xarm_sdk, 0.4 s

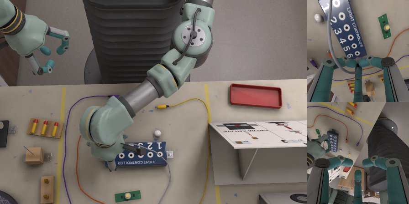R 397 -199 283, 0 34 -94, -99 16 6, 25, tips 0 -21 132, 18 10 132, -18 11 132. L 589 -75 83, 0 0 -100, 98 18 0, 8, tips 0 11 132, 8 -8 132, -12 -5 133. Base. Camera 840 8 1055, -38 4 -92, 3 100 3
right.set_servo_cartesian([396.8, -198.7, 283.1, 176.4, 19.8, -100.2])
right.set_gripper_position(152)
right.move_thumb(0.0, -21.3, 132.2)
right.move_index(17.7, 10.0, 132.1)
right.move_middle(-17.6, 10.6, 132.4)
left.set_servo_cartesian([588.8, -75.5, 83.3, -179.9, 0.0, 100.6])
left.set_gripper_position(45)
left.move_thumb(0.0, 11.2, 131.7)
left.move_index(8.1, -7.8, 131.9)
left.move_middle(-11.9, -5.1, 133.1)
base.move(0.0, 0.0, 0.0)

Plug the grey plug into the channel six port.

right.set_servo_cartesian([396.9, -198.0, 282.8, 176.4, 19.9, -100.2])
right.set_gripper_position(154)
right.move_thumb(0.0, -20.9, 132.3)
right.move_index(17.0, 9.9, 132.0)
right.move_middle(-17.8, 10.8, 132.5)
left.set_servo_cartesian([588.0, -74.8, 76.5, -180.3, 0.3, 100.6])
left.set_gripper_position(0)
left.move_thumb(0.0, -0.3, 123.1)
left.move_index(-9.0, 2.2, 116.9)
left.move_middle(7.3, 5.7, 115.0)
base.move(0.1, -0.1, 0.0)
